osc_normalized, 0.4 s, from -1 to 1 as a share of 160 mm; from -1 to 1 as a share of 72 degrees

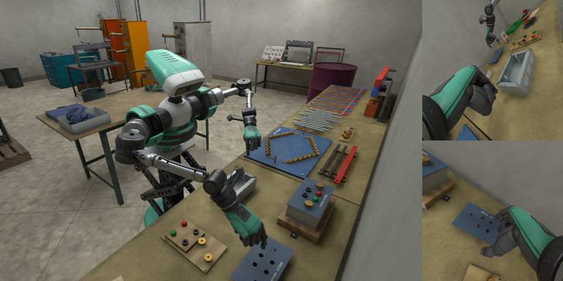R 718 -314 111, 0 12 -99, 100 0 0, 53, tips 15 0 124, 15 93 125, 6 43 74, -10 40 66, -21 39 60. L 473 84 129, 22 -27 -94, -58 74 -35, 0, tips 21 -44 80, 17 -48 125, 6 -44 75, -10 -40 66, -22 -39 60. Base. Camera 936 -762 721, -56 68 -48, 78 63 -1

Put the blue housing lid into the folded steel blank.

[0.171, -0.099, -0.283, 0.017, 0.000, -0.005, -0.10, 0.000, 0.000, 0.000, 0.000, 0.000, 0.000, 0.000, 0.000, 0.000, 0.000, 0.000, 0.000, 0.000, 0.000, 0.000, 0.000, 0.000, 0.000, 0.000, 0.000, 0.000, 1.00, 0.000, 0.000, 0.000, 0.000, 0.000, 0.000, 0.000, 0.000, 0.000, 0.000, 0.000, 0.000, 0.000, 0.000, 0.000, 0.000, 0.000, 0.000]
